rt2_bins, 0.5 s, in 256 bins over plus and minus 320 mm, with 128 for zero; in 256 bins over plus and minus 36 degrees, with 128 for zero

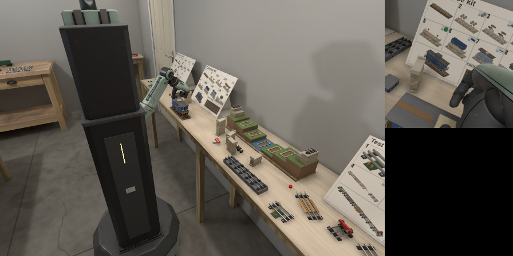R 298 -481 113, 31 3 -95, 2 -100 -3, 20, tips 25 29 127, 24 84 130, 8 54 78, -13 51 69. Base. Camera -1053 45 692, 79 -36 -50, -42 -91 -1

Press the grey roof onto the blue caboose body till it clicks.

0 128 128 130 128 128 128 212 127 128 128 127 128 128 128 128 131 128 128 131 128 128 128
